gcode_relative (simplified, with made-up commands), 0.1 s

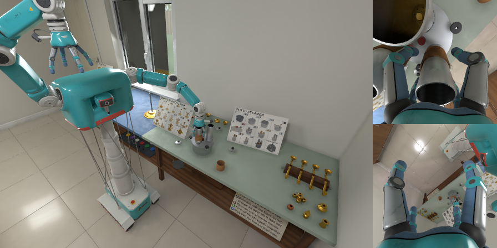R 365 -209 787, 0 0 -100, 0 100 0, 126, tips 0 -73 123, 72 0 123, 0 72 123, -72 0 123. L 573 409 197, 0 0 -100, 98 -20 0, 83, tips 0 49 123, 48 0 123, 0 -48 123, -48 0 123. Base. Camera 1148 -481 970, -51 66 -55, 79 61 0

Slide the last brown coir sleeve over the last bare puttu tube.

T2 G91 G1 X0.4 Y-0.5 Z16.3 A0.0 B0.0 C0.0 S83.8
